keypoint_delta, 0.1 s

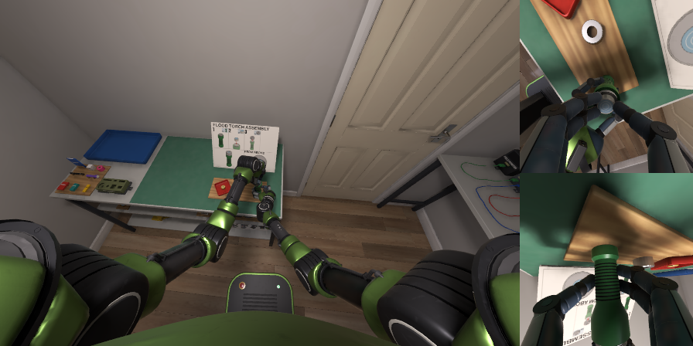R -7 904 517, -40 54 74, -88 0 -48, 24, tips 0 -21 145, 12 21 146, -12 19 146. L -8 821 519, 1 100 0, 59 0 81, 15, tips 0 18 144, 12 -15 146, -12 -15 146. Camera 959, 0 82 57, 100 0 0

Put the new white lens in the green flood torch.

R500500500487499493513499507t500524490i500477491m500479491 L500499499497500496503500504t500501500i500499500m500499500
